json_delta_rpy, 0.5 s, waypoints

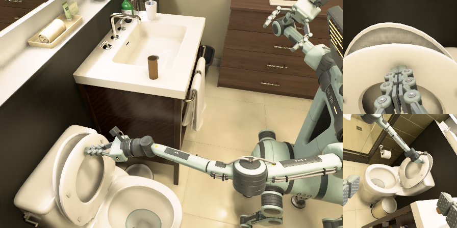R 335 -128 1185, 54 70 -47, 83 -37 41, 116. L 950 275 867, 95 8 -29, 9 -100 0, 0. Camera 537 691 1598, 15 -67 -73, -98 -22 0

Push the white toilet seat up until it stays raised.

{"right": {"position": {"x": 0.0, "y": 0.2, "z": 0.1}, "rotation": {"roll": 0.0, "pitch": 0.0, "yaw": 0.1}}, "left": {"position": {"x": 4.2, "y": 0.1, "z": 0.9}, "rotation": {"roll": 0.1, "pitch": -0.1, "yaw": 0.1}}}
